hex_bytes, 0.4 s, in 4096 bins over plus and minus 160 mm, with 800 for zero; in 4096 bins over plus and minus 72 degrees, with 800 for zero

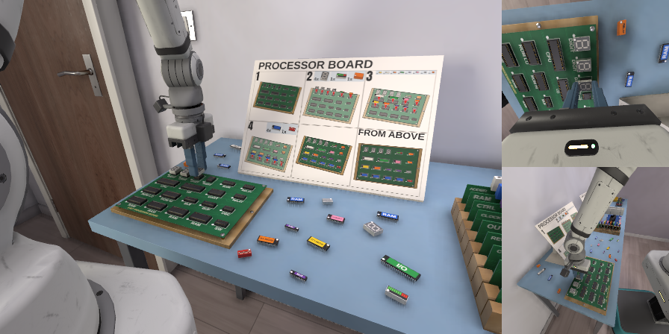R -144 278 581, -1 100 1, 44 -1 90, 24. Base. Camera 324, -3 44 90, 100 6 0

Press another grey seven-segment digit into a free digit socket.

80F803842800800800FFA800800800
